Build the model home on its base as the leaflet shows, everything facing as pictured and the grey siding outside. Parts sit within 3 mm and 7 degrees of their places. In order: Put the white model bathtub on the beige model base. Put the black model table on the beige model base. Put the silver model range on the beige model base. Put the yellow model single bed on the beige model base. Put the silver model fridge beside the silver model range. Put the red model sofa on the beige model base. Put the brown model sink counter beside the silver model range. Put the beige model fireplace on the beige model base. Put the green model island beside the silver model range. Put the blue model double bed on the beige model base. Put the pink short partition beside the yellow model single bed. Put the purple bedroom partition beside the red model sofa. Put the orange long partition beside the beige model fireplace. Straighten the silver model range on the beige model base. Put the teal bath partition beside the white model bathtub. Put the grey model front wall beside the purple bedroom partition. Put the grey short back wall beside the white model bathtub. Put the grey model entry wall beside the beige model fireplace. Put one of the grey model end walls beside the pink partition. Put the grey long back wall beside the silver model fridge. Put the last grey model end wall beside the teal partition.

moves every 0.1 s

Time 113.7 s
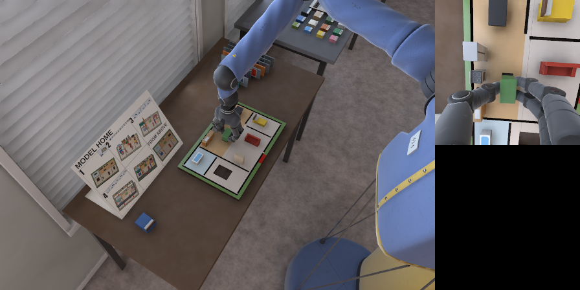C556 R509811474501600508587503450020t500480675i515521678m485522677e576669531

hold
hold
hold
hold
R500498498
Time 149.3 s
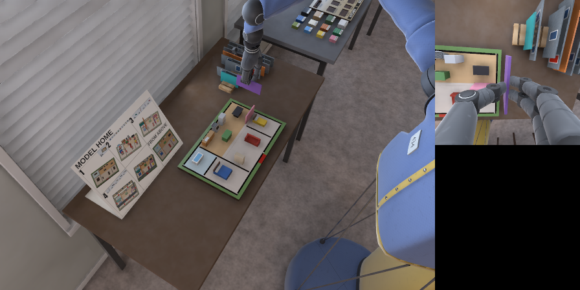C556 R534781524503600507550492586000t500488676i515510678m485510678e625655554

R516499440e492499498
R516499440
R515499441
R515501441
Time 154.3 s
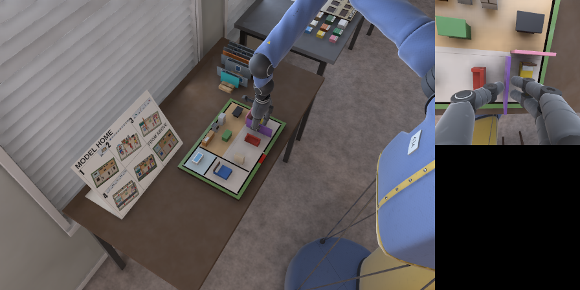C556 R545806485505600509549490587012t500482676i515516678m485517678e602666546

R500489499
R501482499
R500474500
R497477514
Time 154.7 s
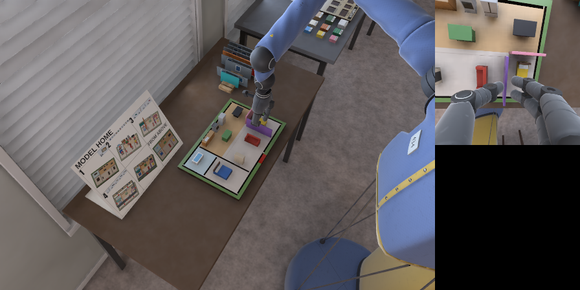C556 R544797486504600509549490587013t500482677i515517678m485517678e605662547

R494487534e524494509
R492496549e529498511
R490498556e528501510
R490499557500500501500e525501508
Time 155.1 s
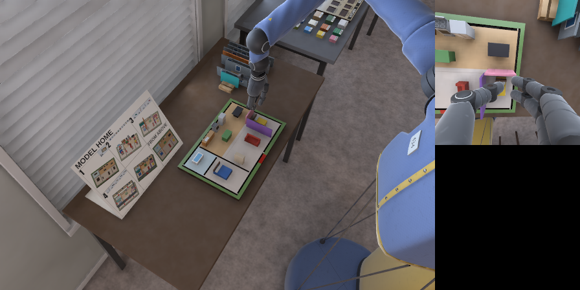C556 R539796508505600508549491587013t500482677i515517678m485517678e616661551

R490499556e520501506
R490497556e514502504
R489497557e510504503
R489498557501501501500e507503502
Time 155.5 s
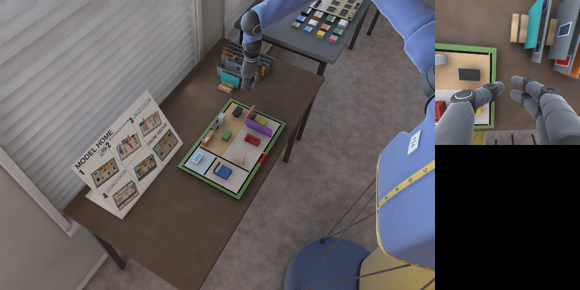C556 R534796534504600507549492587013t500482677i515517678m485517678e623661554

R490499557e508513503
R490498557501500501500
R491499557
R489498556501500501500
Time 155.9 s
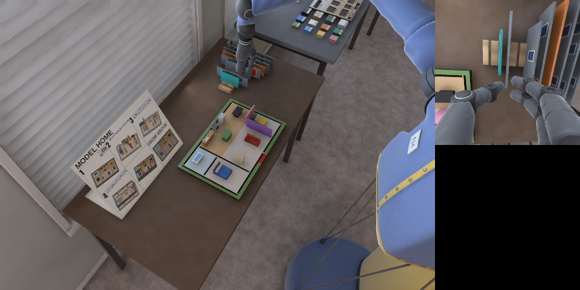C556 R528796560504600506550493587013t500482677i515517678m485517678e625664554

R490499556
R490499556
R490500554501500501500e475504493
R491501548
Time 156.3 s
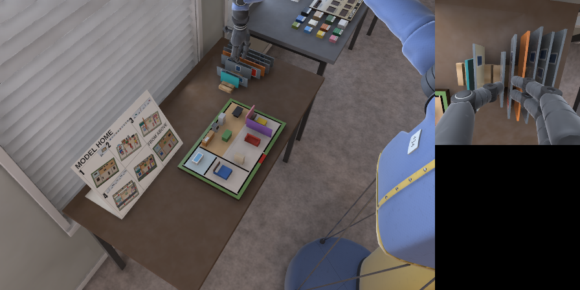C556 R523797585503600506550494586013t500482677i515517678m485517678e618665553

R492501540
R495502528
R497504516
R499504507
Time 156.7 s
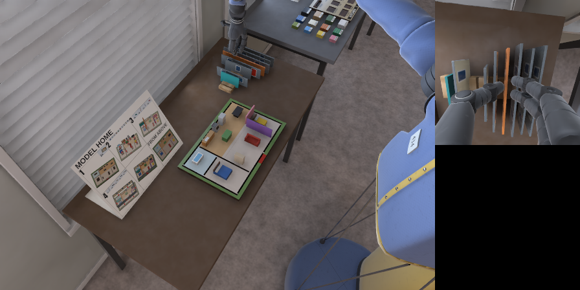C556 R521799596503600506550493586013t500482677i515517678m485517678e611668550

R500501501
hold
hold
hold
hold
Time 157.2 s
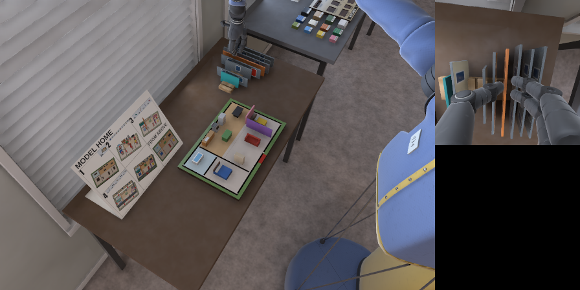C556 R520799596503600507550493586013t500482677i515517678m485517678e611668550

R501500498t500501500i500499500
R500504498t500502499m500499499
R500508497500501499500t500506498i500496499m500496499
R500509497t500502500i500499500m500499500
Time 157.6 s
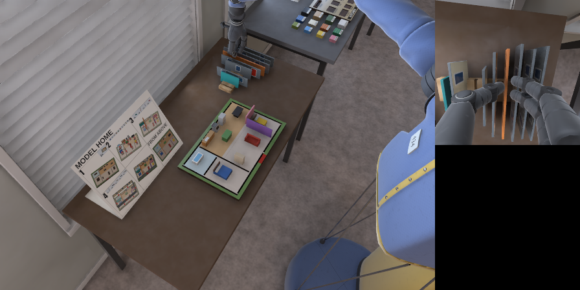C556 R520802596503600507550493586010t500484676i515516678m485516677e609670550

R501508498t500504499i500497499m500497500
R502505499t500498501i500501500m500500501
R501503499
R501503499
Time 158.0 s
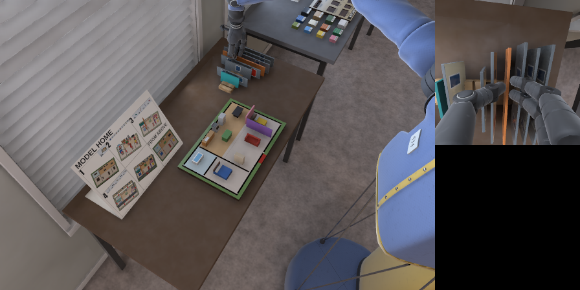C556 R520806596504600507550492586007t500485676i515515678m485515678e608671549

R501503498
R501501498
R501501499i500500501
Rt500498501
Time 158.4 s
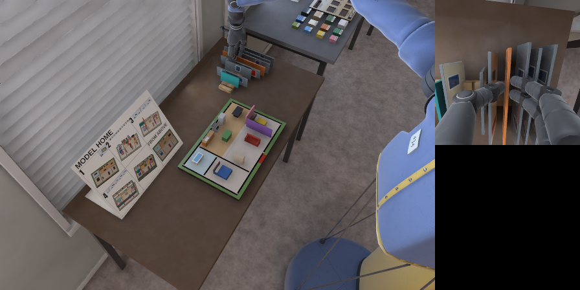C556 R520807596504600507550492586007t500485676i515515677m485514678e608672549

Rm500501500
Ri500501501
Rt500498501
Rm500502501
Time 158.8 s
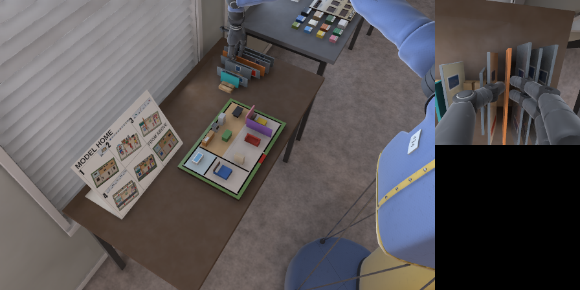C556 R520807596504600507550492586007t500484677i515514678m485514677e608672549

Ri500502500
Rt500498500
Ri500503500m500502501
Rt500504500i500497500m500497500
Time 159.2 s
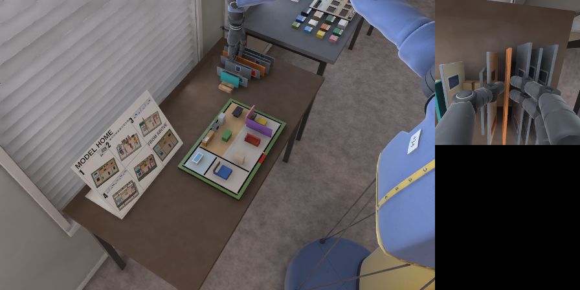C556 R520807596504600507550492586009t500483677i515514678m485514678e608672549

Ri500496500m500495500
Rt500505500
Rt500500499i500499500m500500499
Rt500510495i500493497m500493497
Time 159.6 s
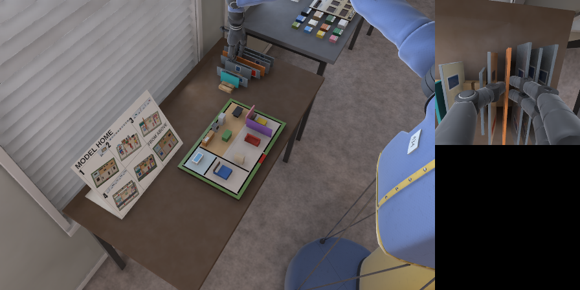C556 R520807596504600507550492586003t500486677i515512678m485512678e608672549

Rt500520490i500486493m500485493
R501497498t500527485i500480490m500479490
R501492498t500526486
R501486499
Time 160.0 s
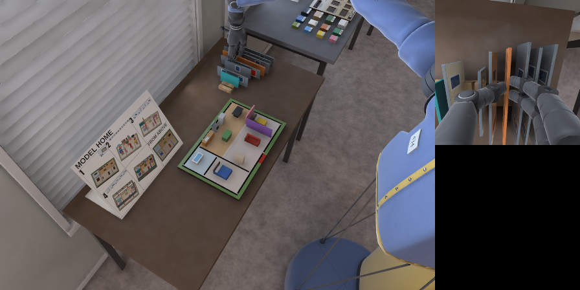C556 R520806596504600507550492586000t500488675i515510677m485511677e608672549

R501477499
R500467497
R498459490
R497456481
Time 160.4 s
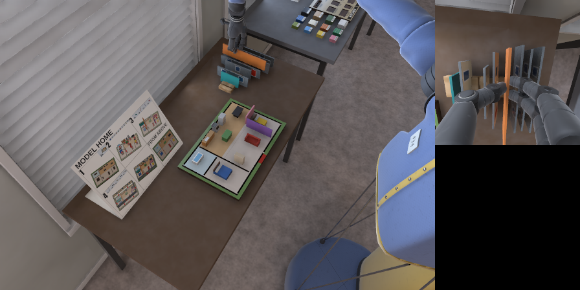C556 R520794595503600507550492586000t500488675i515510677m485511677e612665551

R494465465499500499500
R491477450e497490498
R489486443e494492497
R489491441e490494496
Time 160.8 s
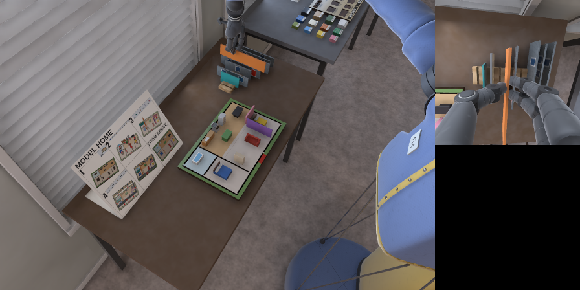C556 R517782575503600507550492586000t500488675i515510677m485511677e615659551

R489495440
R490498439
R490499440
R490499440
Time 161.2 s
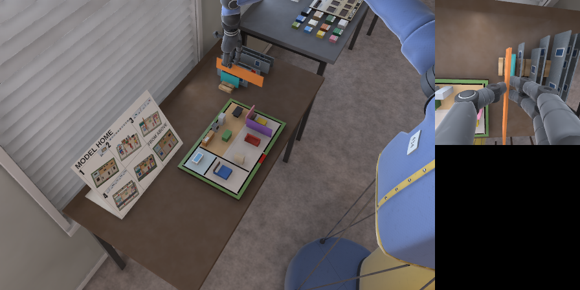C556 R512781550504600507550492586000t500488675i515510677m485511677e611658549

R489498440e479499492
R489498440
R489498440
R490499441
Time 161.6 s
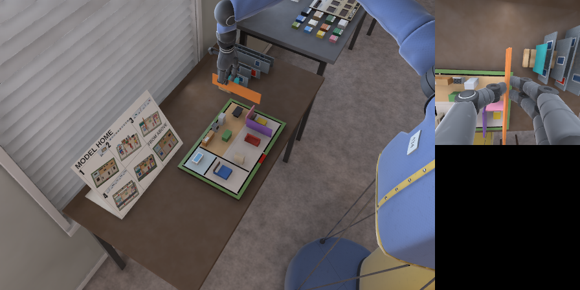C556 R508781523504600507550492586000t500488675i515510677m485511677e602657546

R490498441e469500485
R490498442
R489498440e468494482
R490499441499499499500e462488476
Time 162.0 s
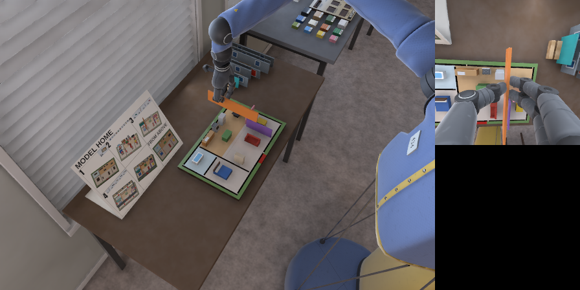C556 R504782497504600507550492586000t500488675i515510677m485511677e589655538

R489498441e464490476
R490499441
R490502442
R490506444
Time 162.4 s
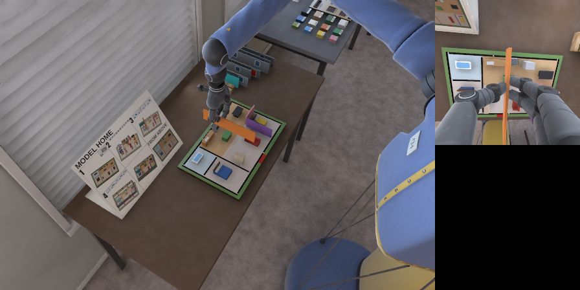C556 R500782472505600506550492586000t500488675i515510677m485511677e573653527

R491515447500500500500t500524487
R492522454e469515475
R496529472
R500530491
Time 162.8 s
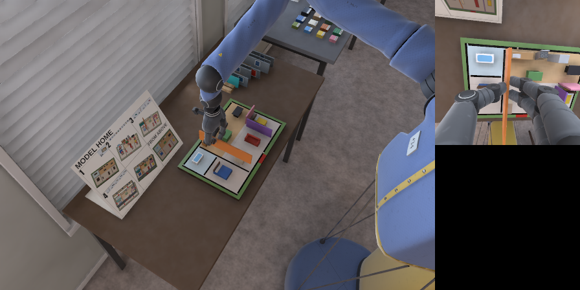C556 R496792453505600507550491586000t500488675i515510677m485511677e560659516

R502525500
R501517500
R501508499
R501501499
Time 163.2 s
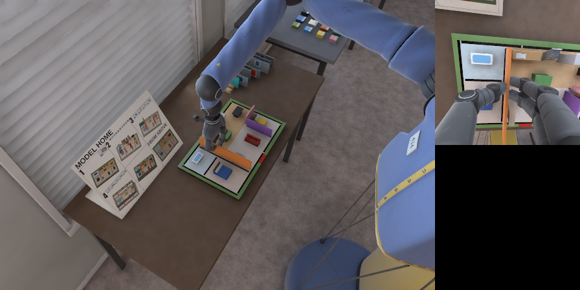C556 R497801453505600506550492587000t500488675i515510677m485511677e559665515

hold
hold
hold
R500500499500501499500
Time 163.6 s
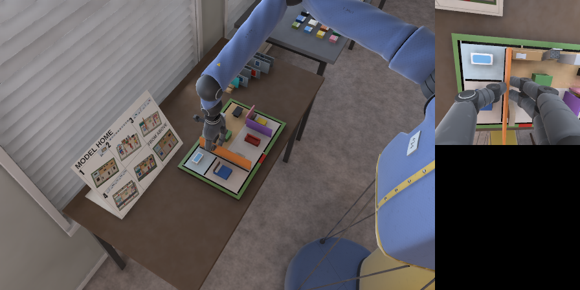C556 R497801453505600506550492586000t500488675i515510677m485511677e560665516

R498501497500501497500
R498502497500500497500
R499502498
R500503499
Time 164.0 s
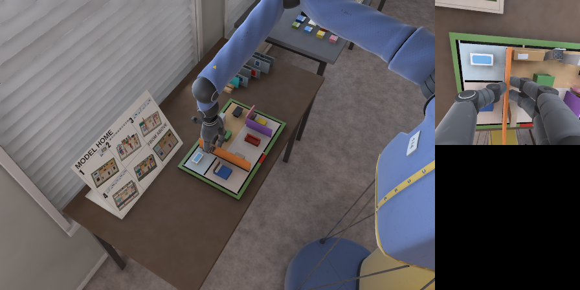C556 R496803452508599506550490586000t500488675i515510677m485511677e557666514

R501503499499501499500
R501503500
R499502500
R499500500
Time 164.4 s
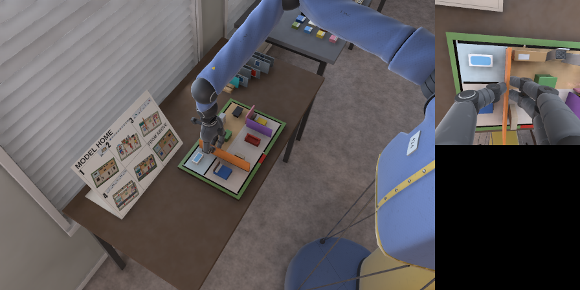C556 R495805453509599505550491586000t500488675i515510677m485511677e557667513

R499499500
R499499500
R500499499501500501500
R501500498502500502500
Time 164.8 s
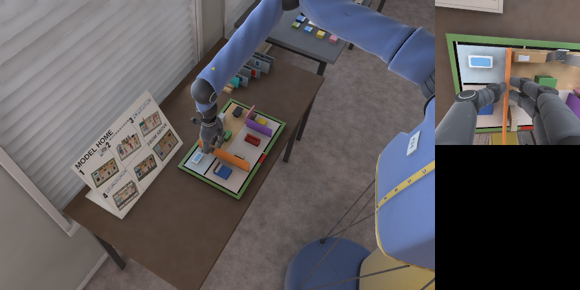C556 R495805453508599506550491586000t500488675i515510677m485511677e557668513

R502501498502500503500
R502501498
R502501498
R502501498
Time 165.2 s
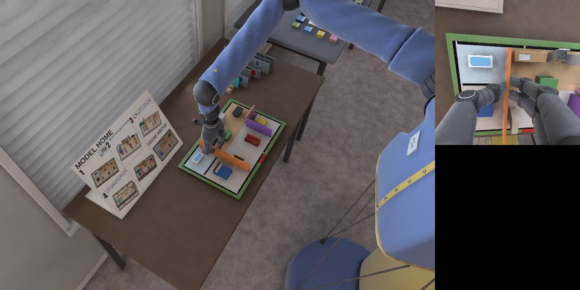C556 R496806452506600507551491586000t500488676i515510677m485511677e557668513

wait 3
Rt500512495i500490496m500489496
Rt500501500i500499500m500499500
Rt500499500i500501500m500501500
Rt500498500i500503500m500503500
Rt500497499i500504499m500504499
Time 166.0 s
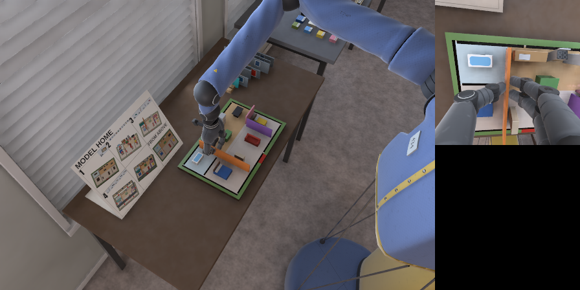C556 R496806452506600507551491586004t500486676i515513678m485513678e557668513

Rt500492500i500508500m500509500
Rt500486500i500514500m500513500
Ri500512501
Rm500507500
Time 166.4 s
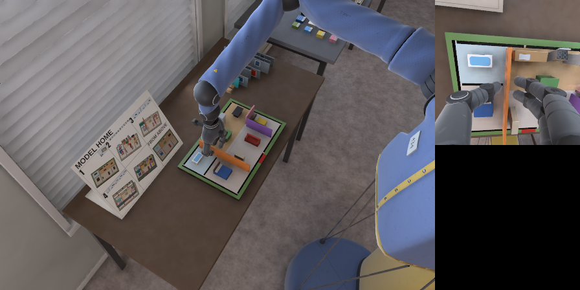C556 R496806452506600507551491586028t500474676i515524677m485524678e557668513

hold
hold
R500497499m500501500
R500494499
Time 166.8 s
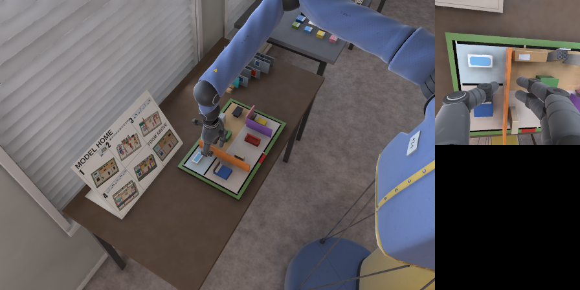C556 R496806452506600507551491586033t500471676i515527678m485527678e557668513

R501490499
R501483500501501500500
R501474501501504500500e503485502
R500473505502512498500
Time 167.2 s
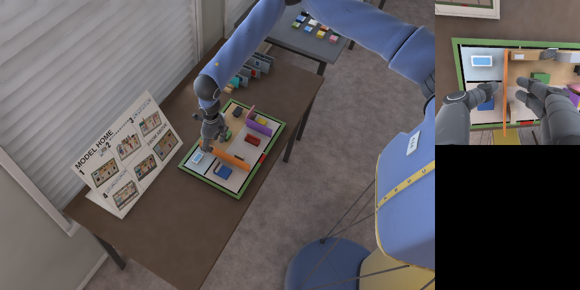C556 R496797453507599508555490583033t500471676i515527678m485527678e558664514

R499481512503524496500e497487496
R498490518503533494500e493489491
R498495521503537493500e494497493
R498497522503539492500e496500496
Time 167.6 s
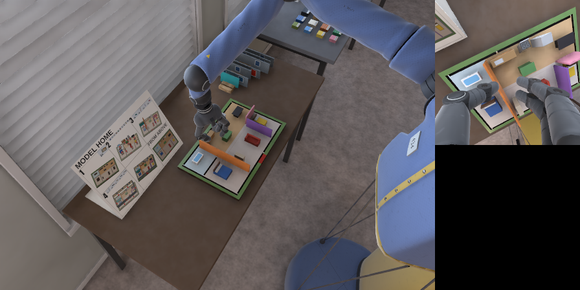C556 R495794462520598505587480545033t500471676i515527678m485527678e557659513

R499498523502539492500e499503500
R499499522500539492500e504513506
R499499523499539492500e505509506
R500499524498539493500e510507511
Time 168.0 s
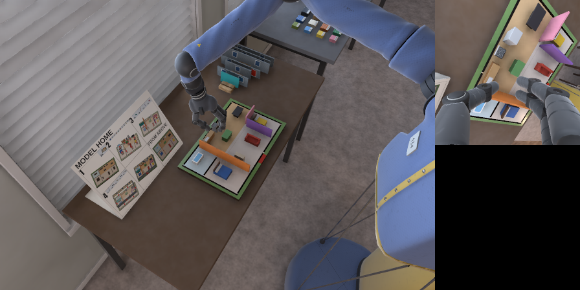C556 R494794472530595489594468487033t500471676i515527678m485527678e559661515

R499498523497538494500
R501501523495538494500
R502504522494538495500
R501505520495534496500
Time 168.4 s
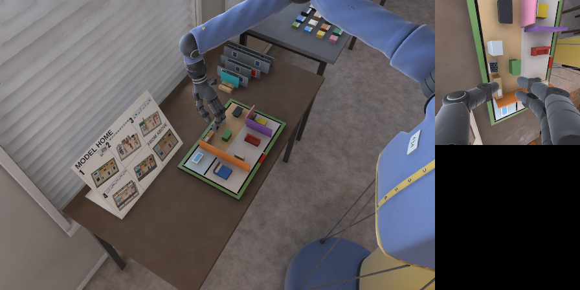C556 R493795482526590466569458441033t500471676i515527678m485527678e570669526

R501508517495528497500
R501511510496520499500
R501513505498511500500
R501510500
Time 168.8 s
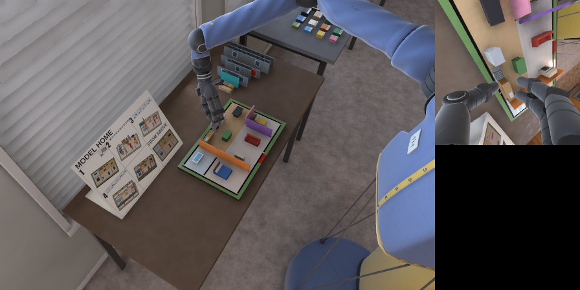C556 R493800486518588456551453428033t500471676i515527678m485527678e579678533

R500505499
hold
hold
hold
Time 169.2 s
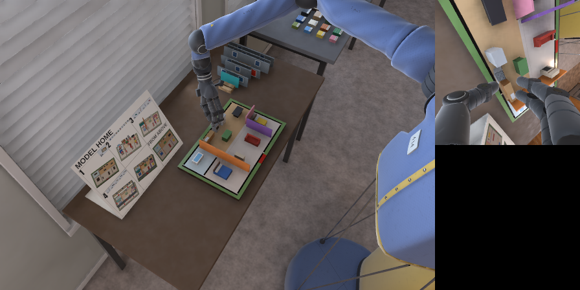C556 R493801487518588456551453428033t500471676i515527678m485527678e579679533

hold
hold
Rm500514500
hold
Rm500513500
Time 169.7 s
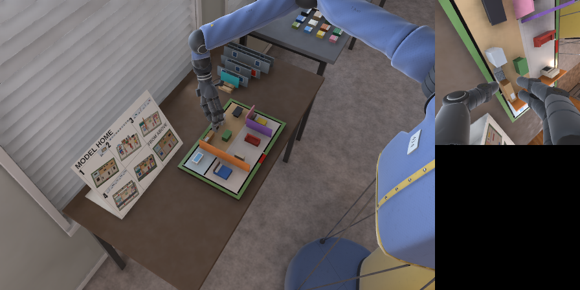C556 R493801487518588456551453428038t500471676i515527678m485536678e579679533

hold
hold
hold
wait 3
R498504500503501503500
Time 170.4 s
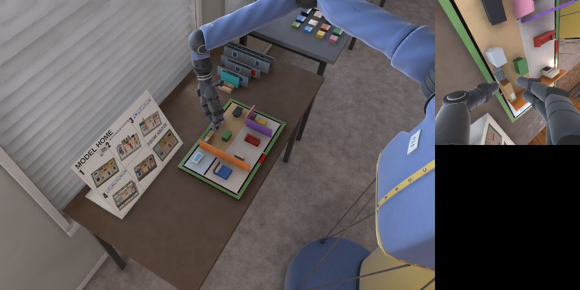C556 R493801486518588456551453428041t500471676i515527678m485542678e579679533

R496510501505502505500
R499512500504502503500
R503511498e498506499
R504510497e498504498
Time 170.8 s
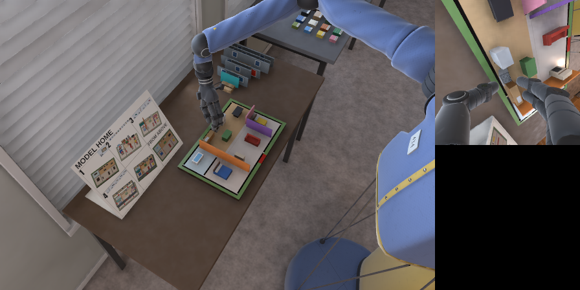C556 R492807487513591460551459424041t500471676i515527678m485542678e581681534

R504509497
R502506498
R503505498
R502502498
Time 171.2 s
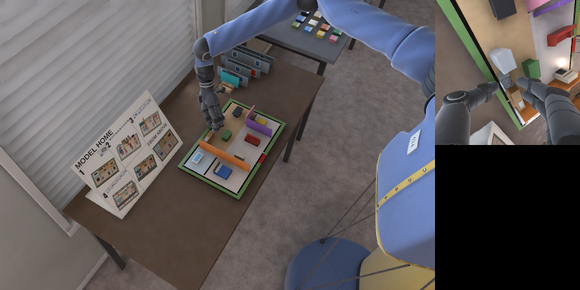C556 R493811486513591460551459424041t500471676i515527678m485542678e581682534

hold
hold
hold
Rt500511500i500489500
hold
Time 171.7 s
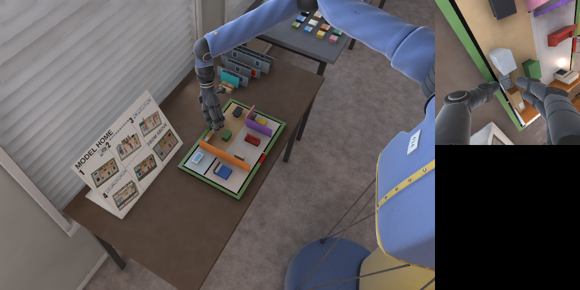C556 R493811486513591460551459424034t500476676i515523678m485542678e581683534

R501499499i500491500
hold
Rt500504500i500494499
Rt500504500i500491498
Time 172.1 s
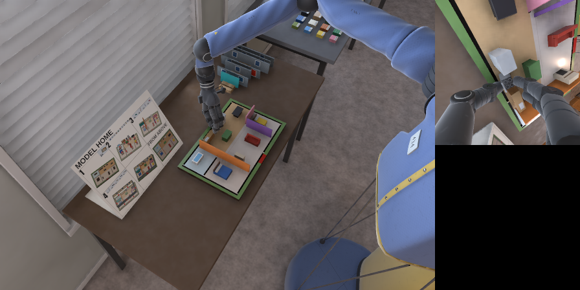C556 R493811486513591460551459424027t500481677i515519679m485542678e581683534

Rt500505500i500489497
Rt500506500i500487496
Rt500506499i500485495
Rt500507498i500484494
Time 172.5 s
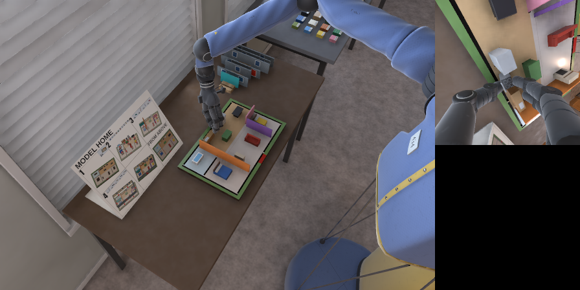C556 R493811486513591460551459424026t500481678i515518679m485542678e581683534

hold
hold
R502499498501500502500
R503498498503500505500
R504498497505500507500
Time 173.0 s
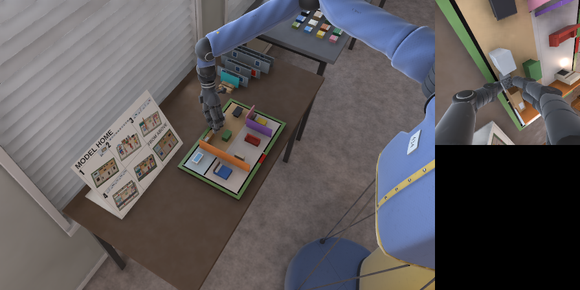C556 R494811486510592462552463423026t500481678i515518679m485542678e584682536

R505498497506500508500
R505498497506501508500
R504499497505501508500
R503500497503500507500
